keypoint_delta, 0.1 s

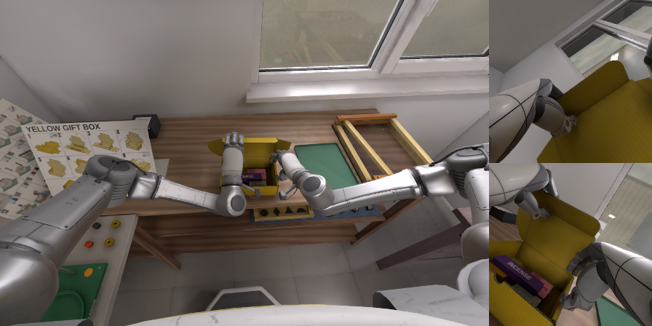R 119 602 460, -24 87 43, -18 -47 86, 48, tips 14 19 134, 25 83 136, 6 83 136, -11 84 131. L -25 498 509, 0 23 97, 0 97 -23, 0, tips 18 -48 131, 27 -62 136, 7 -62 137, -12 -63 133. Base. Camera 703, 0 78 63, 100 0 0

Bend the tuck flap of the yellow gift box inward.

R501507500503510482495490518t497479500i500500500m501500500r500500500 L500494503499523491499515497t500499500i499503500m499502499r500501500
